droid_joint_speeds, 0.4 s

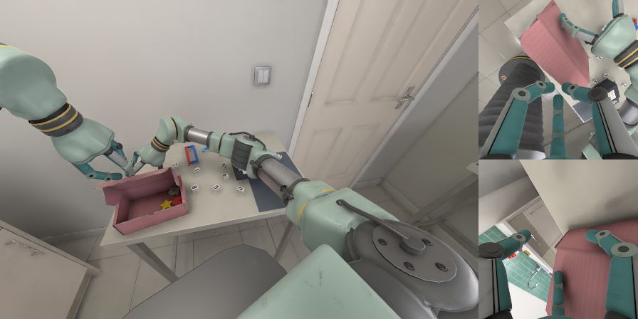R joints 75 12 -68 57 -101 73 -1, 653 65 960, 11 71 -70, -95 -14 -29, 96, tips 0 -56 147, 49 28 147, -49 28 147. L joints 108 27 -85 101 -110 106 21, 491 56 1121, 11 -19 -98, 92 -34 17, 14, tips 0 15 146, 13 -8 147, -13 -7 147. Torso joints 369. Base. Camera 99 -44 1411, 63 -40 -67, -53 -85 0

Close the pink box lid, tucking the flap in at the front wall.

[-0.03, 0.03, 0.03, 0.06, 0.01, -0.03, 0.08, 0.32, 0.000, 0.000, 0.000, 0.000, 0.000, 0.000, 0.000, 0.000, 0.000, -0.13, 0.03, 0.00, 0.15, -0.11, -0.12, 0.18, 0.90, 0.000, 0.000, 0.000, 0.000, 0.000, 0.000, 0.000, 0.000, 0.000, 0.000, 0.000, 0.000, 0.000]
